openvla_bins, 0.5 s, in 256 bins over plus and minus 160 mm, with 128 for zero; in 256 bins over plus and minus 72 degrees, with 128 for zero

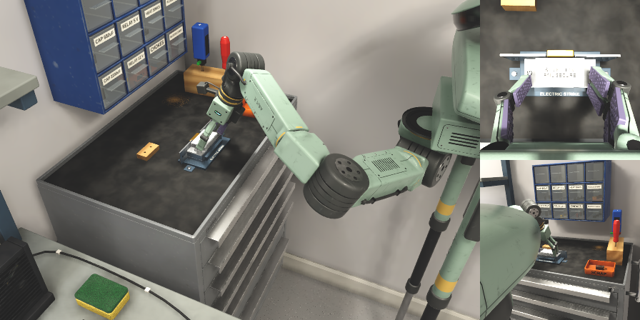R -81 -64 1187, -38 60 70, 42 -56 71, 84. Base. Camera 734, 0 -79 -61

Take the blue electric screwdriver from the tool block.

139 64 124 132 125 130 178 128 128 128
